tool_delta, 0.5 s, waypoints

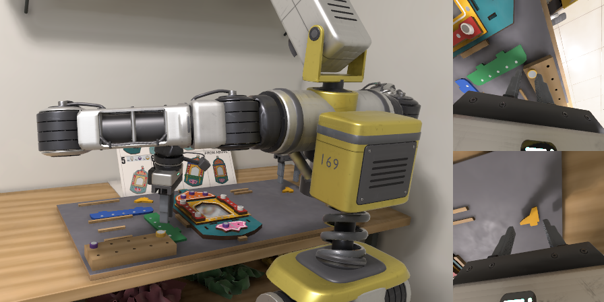R 247 447 1429, 0 100 0, 86 0 50, 58. L -117 418 977, 0 100 0, -13 0 -99, 28. Base. Camera 509, 2 25 97, 100 -7 0

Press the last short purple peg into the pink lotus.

R500500500 L372602506499500514500 B500500500
